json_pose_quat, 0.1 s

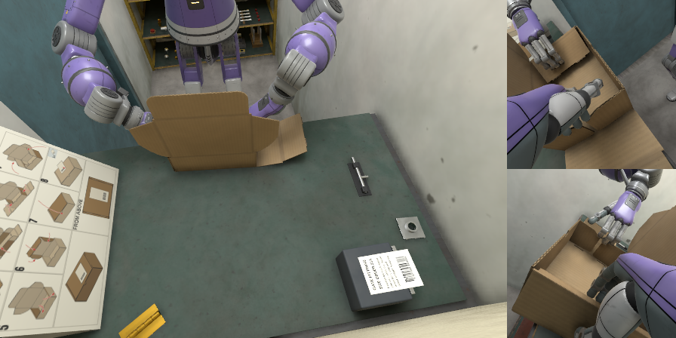R 462 -75 910, 2 19 -98, 10 98 19, 43, tips 16 20 124, 21 78 125, 4 80 125, -13 78 122. L 456 190 931, 2 21 -98, 0 98 21, 0, tips 64 -96 80, 23 -81 105, 4 -83 111, -13 -79 106. Base. Camera 979 122 1557, -53 2 -85, 8 100 -3
{"right": {"position": [0.462, -0.075, 0.910], "rotation": [0.006, 0.049, 0.994, 0.094], "gripper": 0.043, "thumb": [0.016, 0.020, 0.124], "index": [0.021, 0.078, 0.125], "middle": [0.004, 0.080, 0.125], "ring": [-0.013, 0.078, 0.122]}, "left": {"position": [0.456, 0.190, 0.931], "rotation": [0.009, -0.001, 0.994, 0.107], "gripper": 0.000, "thumb": [0.064, -0.096, 0.080], "index": [0.023, -0.081, 0.105], "middle": [0.004, -0.083, 0.111], "ring": [-0.013, -0.079, 0.106]}, "base": [0.000, 0.000, 0.000]}

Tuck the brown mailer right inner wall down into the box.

{"right": {"position": [0.462, -0.077, 0.902], "rotation": [0.001, 0.049, 0.997, 0.055], "gripper": 0.036, "thumb": [0.015, 0.024, 0.123], "index": [0.021, 0.075, 0.125], "middle": [0.004, 0.076, 0.125], "ring": [-0.013, 0.076, 0.121]}, "left": {"position": [0.457, 0.193, 0.922], "rotation": [-0.001, -0.004, 0.993, 0.121], "thumb": [0.064, -0.097, 0.079], "index": [0.024, -0.082, 0.107], "middle": [0.005, -0.084, 0.112], "ring": [-0.016, -0.085, 0.109]}}
